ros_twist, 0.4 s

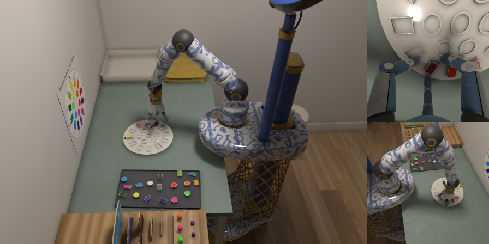R 443 -126 30, 0 0 -100, 90 -45 0, 54, tips 0 -30 146, 33 19 147, -33 19 147. Base. Camera 347 1234 1262, -3 -74 -67, -100 4 0

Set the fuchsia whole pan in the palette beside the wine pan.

twist: {linear: {x: 0.011, y: 0.032, z: 0.053}, angular: {x: 0.00, y: 0.00, z: -0.09}}
gripper: {position: 0.047}
thumb: {thumb_x: 0.000, thumb_y: 0.003, thumb_z: -0.001}
index: {index_x: -0.009, index_y: -0.005, index_z: -0.004}
middle: {middle_x: 0.009, middle_y: -0.008, middle_z: -0.003}
cmd_vel: {linear: {x: 0.000, y: 0.000}, angular: {z: 0.000}}
